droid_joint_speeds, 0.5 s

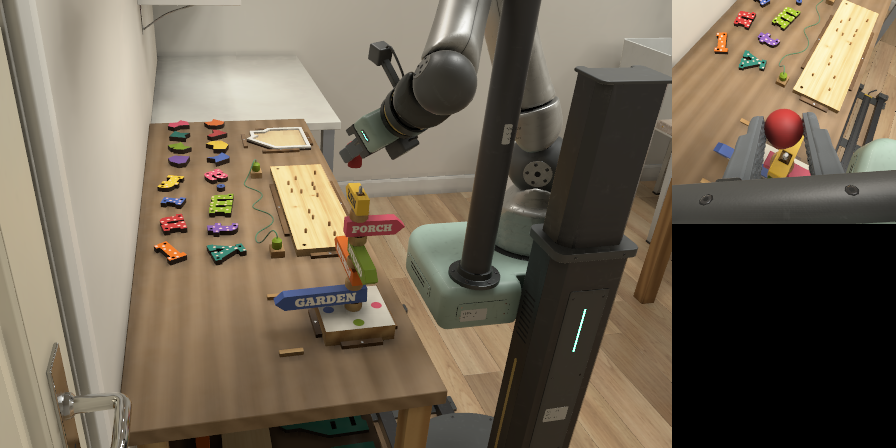R joints -58 21 84 116 -59 99 -56, -52 372 327, 70 28 -65, 49 -85 17, 30. Torso joints 477. Base. Camera -915 607 679, 86 -21 -48, -21 -98 4

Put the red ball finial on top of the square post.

[-0.11, 0.04, -0.07, 0.11, -0.01, -0.04, 0.14, 0.82, 0.000, 0.000, 0.000, 0.000]
